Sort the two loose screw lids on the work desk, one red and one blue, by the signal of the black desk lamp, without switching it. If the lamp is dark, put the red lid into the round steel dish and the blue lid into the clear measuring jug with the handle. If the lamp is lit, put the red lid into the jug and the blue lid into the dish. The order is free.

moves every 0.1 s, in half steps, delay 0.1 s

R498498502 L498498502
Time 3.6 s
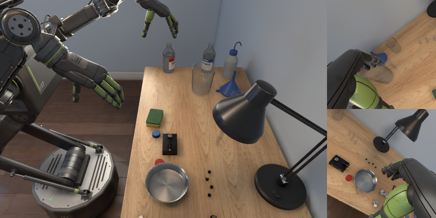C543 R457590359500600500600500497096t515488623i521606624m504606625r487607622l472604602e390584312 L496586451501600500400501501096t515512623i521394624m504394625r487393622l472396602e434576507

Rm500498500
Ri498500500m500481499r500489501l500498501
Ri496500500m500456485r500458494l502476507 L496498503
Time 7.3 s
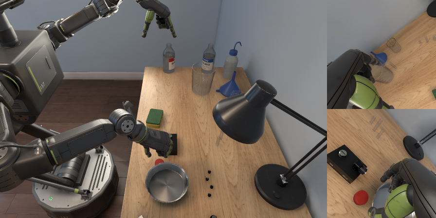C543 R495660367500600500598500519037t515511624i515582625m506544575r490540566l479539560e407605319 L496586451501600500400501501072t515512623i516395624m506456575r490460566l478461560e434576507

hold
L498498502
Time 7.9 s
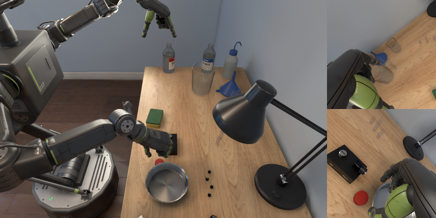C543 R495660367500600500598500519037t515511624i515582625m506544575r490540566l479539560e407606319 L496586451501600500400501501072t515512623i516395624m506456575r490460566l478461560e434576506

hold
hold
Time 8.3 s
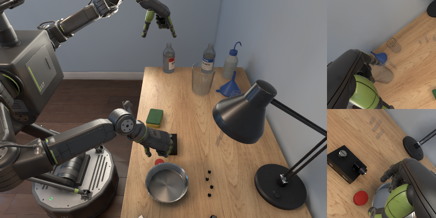C543 R495659367500600500598500519037t515511624i515582625m506544575r490540566l479539560e407605319 L496586451501600500400501501072t515512623i516395624m506456575r490460566l478461560e434576506

R495570509r501500500l501500500
R497560505t500505500i500496500r500500499
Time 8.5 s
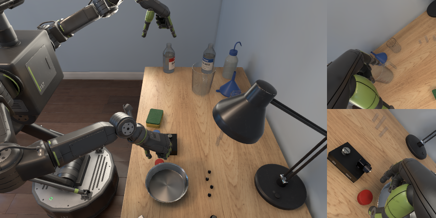C543 R495666368500600500598500519032t515514624i515579625m506544575r490540566l478539560e408608319 L496586451501600500400501501072t515512623i516395624m506456575r490460566l478461560e434576506

R496548503t500499500i499500500r500500501
R498534502t500505499i500494499r500500499l500500499
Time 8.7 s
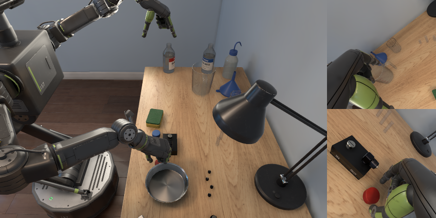C543 R494672368500600500598500519029t515516624i515577625m506544574r490540566l479539560e409611319 L496586451501600500400501501072t515512623i516395624m506456575r490460566l478461560e434576506

R500516500t500499500i500501500m500500501r500500501l500499500
R498504500
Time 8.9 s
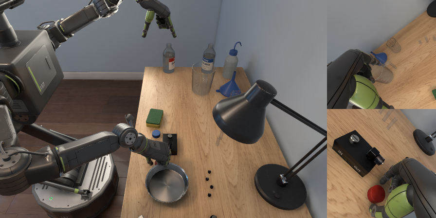C543 R494677369500600500598500519026t515518624i515575625m506544574r490540566l479539559e409613320 L496586451501600500400501501072t515512623i516395624m506456575r490460566l478461560e434576506

Rl500500501
Rt500506500i500494500
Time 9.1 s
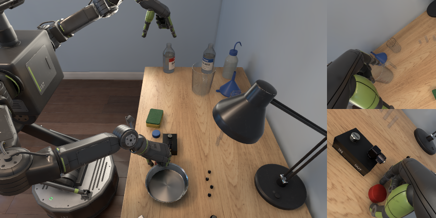C543 R494678368500600500598500519028t515517624i515577625m506544574r490540566l479538560e409613320 L496586451501600500400501501072t515512623i516395624m506456575r490460566l478461560e434576506

Rt500512500i500488500
Ri500488500r500500499
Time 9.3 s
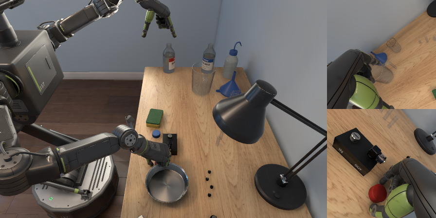C543 R494678368500600500598500519025t515519624i515574625m506544575r490540567l479539560e409613320 L496586451501600500400501501072t515512623i516395624m506456575r490460566l478461560e434576506

Rt500504499i500497499m500500499l500500499
Rt501507498i501493498m500500497r500500497l500500498
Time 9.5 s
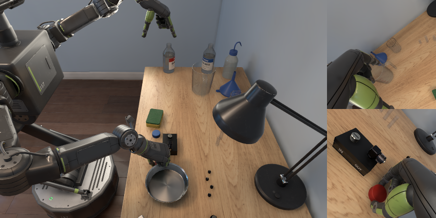C543 R494678368500600500598500519018t515524625i515570626m506544574r490540566l479539560e409613320 L496586451501600500400501501072t515512623i516395624m506456575r490460566l478461560e434576506

Rt502513496i502488496r500500497l501500497
Rm500500497r500500497
Rt501514497i501486497m500500497r500500497l501501497
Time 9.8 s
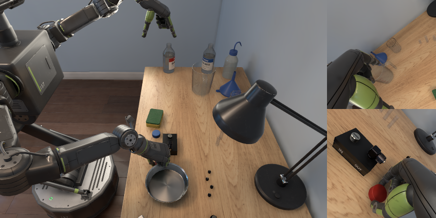C543 R494678368500600500598500519017t515525624i515570625m506544572r490540564l479539558e409613320 L496586451501600500400501501072t515512623i516395624m506456575r490460566l478461560e434576506

Rm500500497r500500497
Rm500500497r500500497l500500498
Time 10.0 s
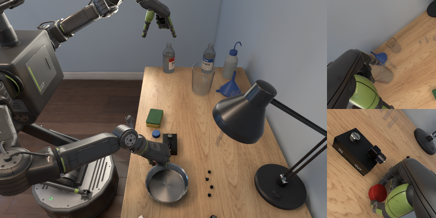C543 R494678368500600500598500519017t515525624i516569625m506544571r490540563l479539557e409613320 L496586451501600500400501501072t515512623i516395624m506456575r490460566l478461560e434576506

Rt501513497m500500497r500500497l500500498
R498492502
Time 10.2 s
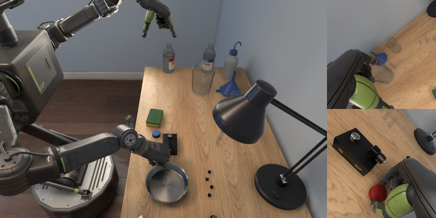C543 R494678368500600500598500519017t515525624i515569625m506544569r490540561l479540555e409613320 L496586451501600500400501501072t515512623i516395624m506456575r490460566l478461560e434576506

R498466502m500500497r500501497l500501498
R498436500
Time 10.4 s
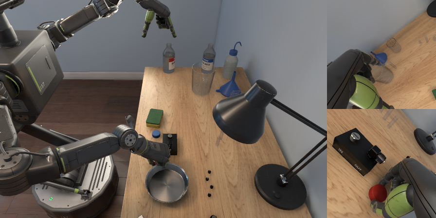C543 R494677368500600500598500519017t515525624i515569625m506544567r490540559l479540554e409612320 L496586451501600500400501501072t515512623i516395624m506456575r490460566l478461560e434576506

R499418494t500513497m500500497l500501498
R503418483500504500500
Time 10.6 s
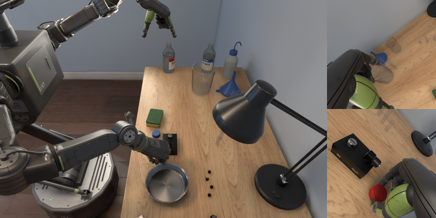C543 R495671368500600500598499519017t515525624i515569625m506544565r490541558l479540553e408610319 L496586451501600500400501501072t515512623i516395624m506456575r490460566l478461560e434576506

R513442457500514500500m500501498r499501499
R518474430500522502500e493488495
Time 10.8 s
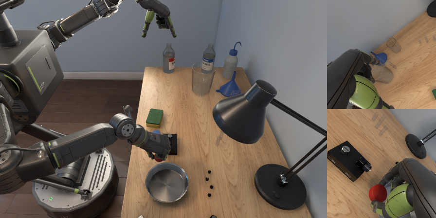C543 R495662367501600500598499518017t515525624i514569625m506544564r490541557l478541552e407607318 L496586451501600500400501501072t515512623i516395624m506456575r490460566l478461560e434576506

R519494422500524502500e493494495
R518498428498522500500r500501499l500501499e498496498
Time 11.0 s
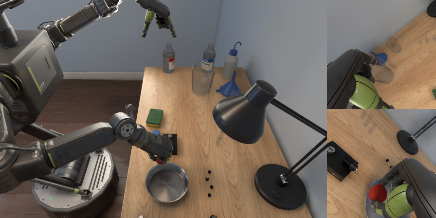C543 R497659359500600501599500510017t514525624i514569625m506545563r490542557l478541552e406606318 L496586451501600500400501501072t515512623i516395624m506456575r490460566l478461560e434576507

R513498447498516498500
R510496464500510498500
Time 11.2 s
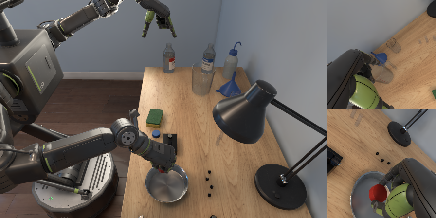C543 R499660351500600500600500502017t514525624i514569625m506545563r490542556l478541551e406606317 L496586451501600500400501501072t515512623i516395624m506456575r490460566l478461560e434576507

R505496481500506500500
hold
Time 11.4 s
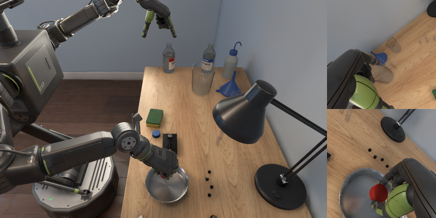C543 R501659347500600500600500498017t514525624i514569625m506545563r490542556l478542551e405606317 L496586451501600500400501501072t515512623i516395624m506456575r490460566l478461560e434576507

hold
hold
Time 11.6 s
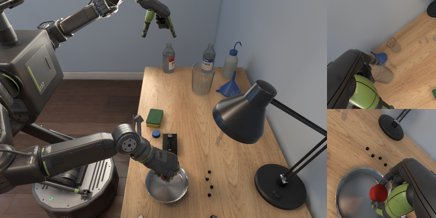C543 R501659346500600500600500496017t514525624i514569625m506545563r490542556l478542551e405606317 L496586451501600500400501501072t515512623i516395624m506456575r490460566l478461560e434576507

hold
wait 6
R500524502
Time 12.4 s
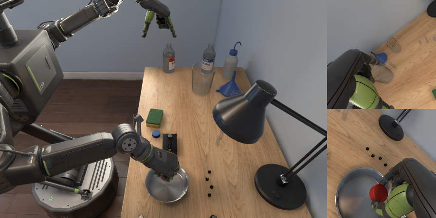C543 R501659346500600500600500497017t514525624i514569625m506545563r490542556l478542551e406606317 L496586451501600500400501501072t515512623i516395624m506456575r490460566l478461560e434576507

R502550502
R500556502
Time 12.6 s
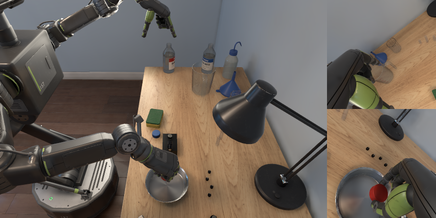C543 R501661346500600500600500497017t514525624i514569625m506545563r490542556l478542551e406606317 L496586451501600500400501501072t515512623i516395624m506456575r490460566l478461560e434576507

R500544502
R498532502
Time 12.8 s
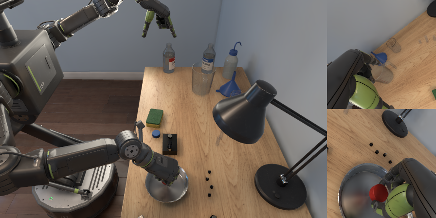C543 R502668346500600500600500497017t514525624i514569625m506545563r490542556l478542551e406609318 L496586451501600500400501501072t515512623i516395624m506456575r490460566l478461560e434576507

R498524502t500510498i502490498
R498512500t500503499i501496499
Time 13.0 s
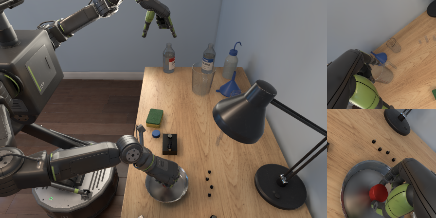C543 R502672346500600500600500497017t514525624i514569625m506545563r490542556l478542551e407610318 L496586451501600500400501501072t515512623i516395624m506456575r490460566l478461560e434576507

Rt500499500i500501500
Rt500497500i499503500
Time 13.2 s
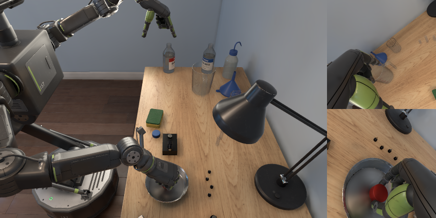C543 R502674346500600500600500497018t514525624i515570625m506545563r490542556l478542551e407611318 L496586451501600500400501501072t515512623i516395624m506456575r490460566l478461560e434576507

R496498503t500495500i499505500
Rt501494500i500506500m500499505r500500503l500498504
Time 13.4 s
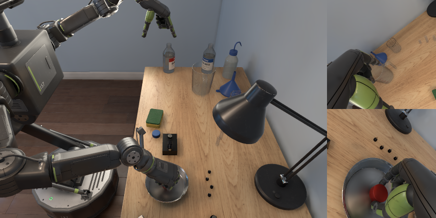C543 R502674346500600500600500497020t514523624i515571625m506545563r490542556l478542551e407611318 L496586451501600500400501501072t515512623i516395624m506456575r490460566l478461560e434576507

Ri501504500m500499506r500499504l500499503
Rm500500506r500498507l501498506
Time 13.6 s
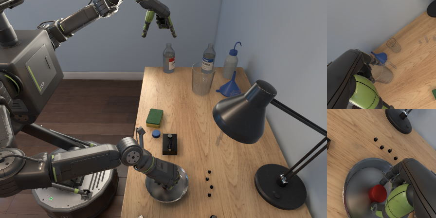C543 R502674346500600500600500497026t514519624i514576625m506544565r490542557l478541552e407611318 L496586451501600500400501501072t515512623i516395624m506456575r490460566l478461560e434576507

Rm500500506r500500504l500500503
Rm500500505r500500504l500500503
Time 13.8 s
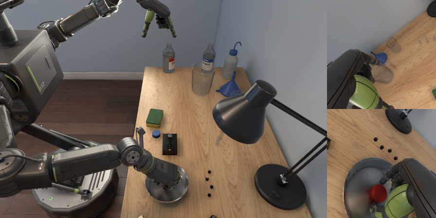C543 R502674346500600500600500497028t515518624i515577625m506544568r490541560l478540554e407611318 L496586451501600500400501501072t515512623i516395624m506456575r490460566l478461560e434576507

Rm500499504r500500502l500500502
Rr500500502
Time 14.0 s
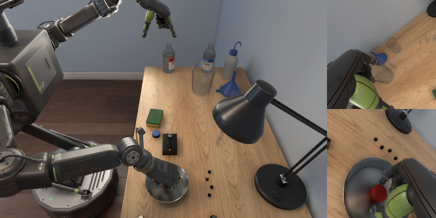C543 R502674346500600500600500497028t515517624i515577625m506544572r490541563l478540557e407611318 L496586451501600500400501501072t515512623i516395624m506456575r490460566l478461560e434576507

Rm500500501r500500502
R498492502t500494500i500506500r500500502l501500501 L498502500t500495501i500505501
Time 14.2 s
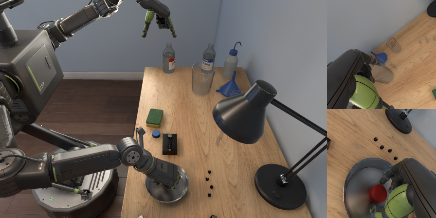C543 R502674346500600500600500497028t515517624i515577625m506543574r490541564l478540558e407611318 L496586451501600500400501501072t515512623i516395624m506456575r490460566l478461560e434576507

R498466502t500487500i500513500r500499501 L495526485500498500500t500488501i500511501
R498436500r500499501 L493554469500496500500t500488501i500513501
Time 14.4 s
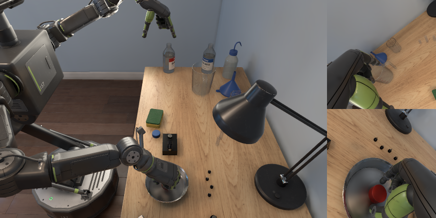C543 R501673346500600500600500497032t515515624i515579625m506544574r490541565l478540558e407611318 L496587451501600500400501501068t515510624i516398625m506456575r490460566l478461560e434576507

R492418491500504498500l500499501 L491574457500496500500t500487500i500514500
R485414482500510500500 L490582451500496500500t500488500i500513500
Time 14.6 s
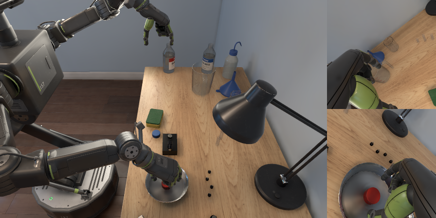C543 R501665346500600500600500496045t515506624i515588625m506544574r490540566l479540559e406609318 L495594446501600500400501500054t515501624i516407625m506456575r490460566l478461560e435579506

R472420468500518500500 L489586449500494500500t500495500i500505500m500500499
R466428455500524500500 L491584449t500482499i500517499m500500497r500499498l501499498e514536475
